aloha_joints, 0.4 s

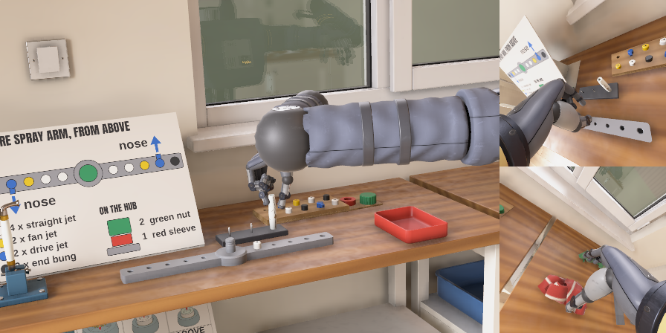R joints 88 40 -63 108 -118 98 -121, 558 -155 1052, 0 0 -100, 100 0 0, 96, tips 15 -12 123, 21 106 124, 4 106 125, -13 107 122, -28 104 102. L joints 83 80 -85 105 53 -74 71, 523 497 901, 0 1 -100, -76 -65 -1, 12, tips 15 -27 125, 15 -66 125, 6 -44 74, -10 -40 66, -22 -39 60. Torso joints 615. Base. Camera -806 761 1314, 96 -16 -24, -18 -98 -6
[1.444, 1.404, -1.491, 1.827, 0.926, -1.286, 1.234, 0.13, 0.015, -0.027, 0.125, 0.015, -0.066, 0.125, 0.006, -0.044, 0.074, -0.010, -0.040, 0.066, -0.022, -0.039, 0.060, 1.531, 0.699, -1.095, 1.881, -2.058, 1.712, -2.120, 1.00, 0.015, -0.012, 0.123, 0.021, 0.106, 0.124, 0.004, 0.106, 0.125, -0.013, 0.107, 0.122, -0.028, 0.104, 0.102, 0.615, 0.000, 0.000, 0.000]

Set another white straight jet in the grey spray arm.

[1.483, 1.133, -1.503, 1.714, 0.900, -1.405, 1.346, 0.12, 0.015, -0.027, 0.125, 0.015, -0.066, 0.125, 0.006, -0.043, 0.073, -0.010, -0.040, 0.066, -0.021, -0.039, 0.059, 1.526, 0.699, -1.098, 1.881, -2.062, 1.708, -2.119, 1.00, 0.015, -0.012, 0.123, 0.021, 0.106, 0.124, 0.004, 0.106, 0.125, -0.013, 0.107, 0.122, -0.028, 0.104, 0.102, 0.617, 0.000, 0.000, 0.000]
